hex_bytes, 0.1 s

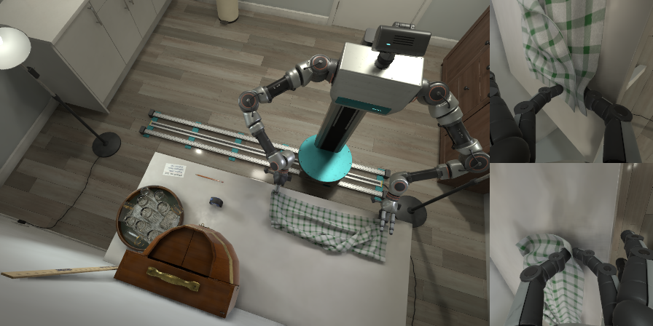R 136 1456 461, -15 87 -47, 27 50 82, 0, tips 0 -9 145, 23 77 145, 0 7 148, -23 78 145. L 679 1465 285, -22 69 -69, 21 72 66, 21, tips 0 19 144, 23 -102 129, 0 -20 146, -23 -103 129. Base. Camera 2272, -3 92 40, 100 3 0

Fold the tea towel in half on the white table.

800800800800800800FFF8008008008008008008008008008008008008037E4800800800800CCF800810803800800800800800800800800800800800800
